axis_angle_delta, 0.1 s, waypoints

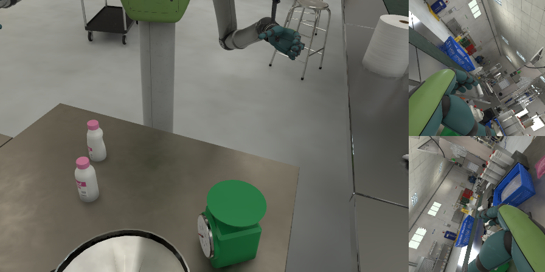R 546 -284 1204, 29 94 17, 95 -27 -14, 96, tips 15 -12 123, 21 106 124, 4 106 125, -13 107 122, -28 104 102. L 434 386 1117, 84 -53 12, -53 -85 -4, 85, tips 15 3 125, 21 -97 126, 4 -98 125, -13 -98 122, -28 -98 105. Camera 1326 129 1454, -79 6 -61, 2 100 8

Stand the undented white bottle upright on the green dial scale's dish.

left position: 1.6 -3.3 -1.5; rotation: 0.60 0.75 -0.27 3.7; gripper: 8.6; thumb: 0.0 -0.1 0.0; index: 0.0 0.1 0.0; middle: 0.0 0.1 0.0; ring: 0.0 0.2 0.0; little: 0.0 -0.1 0.0
